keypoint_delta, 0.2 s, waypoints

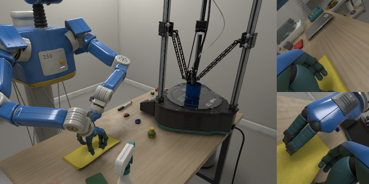R -170 600 719, 4 100 -7, 53 4 85, 36, tips 15 21 125, 21 72 125, 4 72 125. L -229 600 792, 0 100 0, 59 0 81, 36, tips 15 -22 124, 21 -72 125, 4 -72 125. Base. Camera 644, 1 41 91, 100 -2 0

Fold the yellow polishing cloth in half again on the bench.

R505501509486502515495499509t500500500i500500500m500500500 L498502497504501503495501498t500500500i500500500m501500500
